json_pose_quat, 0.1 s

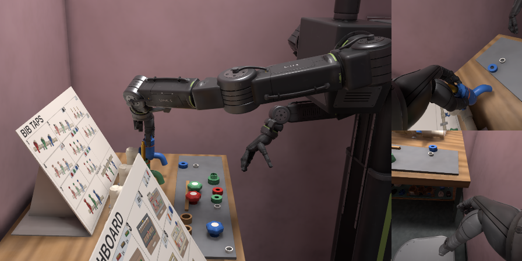R 207 -198 -25, -3 54 -84, 84 -44 -31, 81, tips 13 -10 103, 18 89 104, 3 90 105, -11 90 102, -24 88 86. L 586 -90 121, 0 1 -100, 9 100 1, 31, tips 16 -16 105, 22 -60 106, 5 -60 105, -8 -34 48, -18 -34 44. Camera 573 1099 570, -11 -94 -33, -99 10 3
{"right": {"position": [0.207, -0.198, -0.025], "rotation": [0.254, -0.841, -0.462, -0.123], "gripper": 0.081, "thumb": [0.013, -0.010, 0.103], "index": [0.018, 0.089, 0.104], "middle": [0.003, 0.090, 0.105], "ring": [-0.011, 0.090, 0.102], "little": [-0.024, 0.088, 0.086]}, "left": {"position": [0.586, -0.090, 0.121], "rotation": [0.000, -0.046, -0.999, -0.003], "gripper": 0.031, "thumb": [0.016, -0.016, 0.105], "index": [0.022, -0.060, 0.106], "middle": [0.005, -0.060, 0.105], "ring": [-0.008, -0.034, 0.048], "little": [-0.018, -0.034, 0.044]}}

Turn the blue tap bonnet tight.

{"left": {"rotation": [-0.002, 0.179, -0.984, -0.005], "gripper": 0.034, "thumb": [0.016, -0.015, 0.105], "index": [0.022, -0.061, 0.106], "middle": [0.005, -0.063, 0.105]}}
